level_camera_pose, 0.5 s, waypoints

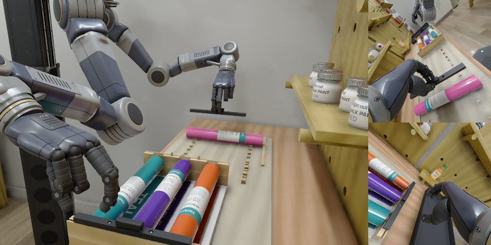R -134 224 343, 23 96 -17, 93 -27 -27, 55, tips 15 12 125, 23 81 125, 7 81 126, -10 41 66, -22 39 59. L 129 245 993, -3 99 -11, 28 12 95, 7, tips 15 -37 124, 24 -59 125, 6 -59 125, -10 -42 57, -22 -41 51. Base. Camera 395, 1 29 96, 100 -2 0
R467556336523596483593473473055t500500500i500500500m500500500r500500500l500500500 L532561498497599489528512595007t500500500i500500500m500500500r500500500l500500500 B500500500

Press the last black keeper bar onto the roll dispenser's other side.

R467556336522596483593474473055 L521562471497599490529511595000t503473488i498513495m499514493r499499499l500499499
